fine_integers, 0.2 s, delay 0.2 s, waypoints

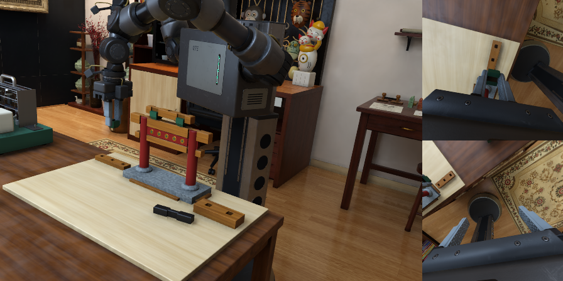R 358 -220 1096, 1 0 -100, -1 -100 0, 110. L 485 32 912, 0 0 -100, -95 -32 0, 23. Camera 922 1043 1209, -60 -74 -30, -79 61 9
35763,-21960,109603,-31378,115,-93,11000,48545,3161,91212,-25499,18283,-21,2335

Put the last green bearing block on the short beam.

35810,-21934,109527,-31412,1,12,11000,47201,7956,99212,-25485,18356,42,47
